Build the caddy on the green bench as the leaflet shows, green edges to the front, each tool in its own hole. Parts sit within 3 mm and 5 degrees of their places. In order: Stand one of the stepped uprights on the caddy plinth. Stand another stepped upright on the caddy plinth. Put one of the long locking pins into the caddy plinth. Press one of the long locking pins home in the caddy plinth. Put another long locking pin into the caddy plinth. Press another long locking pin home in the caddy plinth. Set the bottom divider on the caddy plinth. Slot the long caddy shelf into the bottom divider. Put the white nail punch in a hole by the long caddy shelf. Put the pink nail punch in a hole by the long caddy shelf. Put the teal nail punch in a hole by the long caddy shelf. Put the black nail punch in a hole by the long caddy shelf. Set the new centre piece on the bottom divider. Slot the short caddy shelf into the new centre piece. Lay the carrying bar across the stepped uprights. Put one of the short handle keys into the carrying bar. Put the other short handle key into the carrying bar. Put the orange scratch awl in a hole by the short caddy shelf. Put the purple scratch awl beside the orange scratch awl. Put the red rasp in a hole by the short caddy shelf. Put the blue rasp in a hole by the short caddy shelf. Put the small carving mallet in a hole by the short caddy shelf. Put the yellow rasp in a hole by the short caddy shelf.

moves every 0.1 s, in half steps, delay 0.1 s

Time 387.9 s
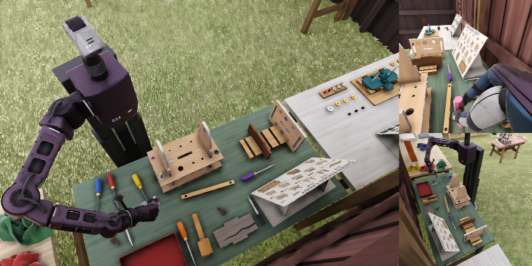C561 R454749313511575565599494489002t513529605i513548605m505538553r491536547l482535543e370685297

B500501499
B499506491
R502498505 B498516478
B497528463
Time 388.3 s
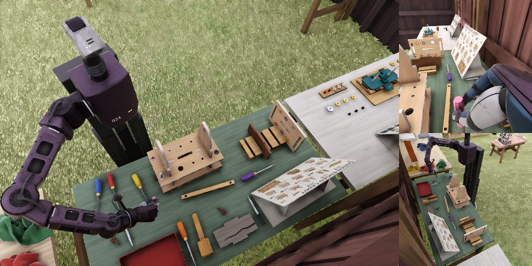C561 R452749314514575565599494485002t513529605i513548605m505538553r491536547l482535543e369685300

B496538450
B495545440
B495550433
B495553429
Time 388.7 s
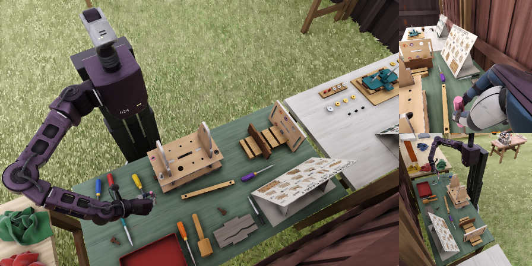C561 R449748320524575561595494470002t513529605i513548605m505538553r491536547l482535543e363685320

B495554428
B496552430
Rt500516494 B496548435
B496542444
